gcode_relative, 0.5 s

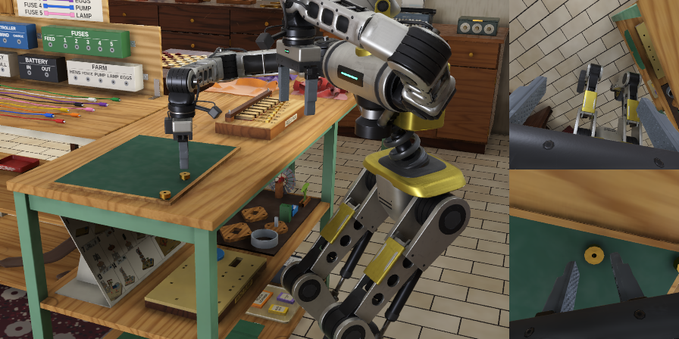R 481 -172 820, -1 0 -100, 30 95 0, 39. L 333 161 1040, 0 0 -100, 0 -100 0, 110. Base. Camera 905 1311 1371, -36 -86 -35, -92 38 1

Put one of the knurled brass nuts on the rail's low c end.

T1 G91 G1 X0.0 Y0.3 Z-7.3
